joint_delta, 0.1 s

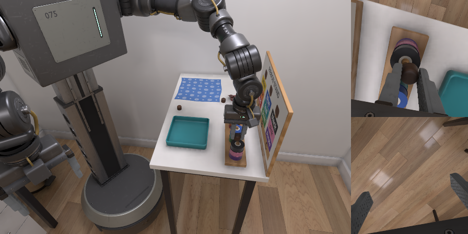R joints 111 44 -114 113 -76 10 157, 484 -315 1048, 0 0 -100, 0 100 0, 110. L joints 91 13 -122 55 -64 19 -100, 650 226 909, -1 0 -100, -83 -56 1, 22. Torso joints 807. Base. Camera 878 -301 1451, -55 54 -63, 73 68 -6

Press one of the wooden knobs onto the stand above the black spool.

R500500500500500500501500 L485491489469511506486478 B500500500
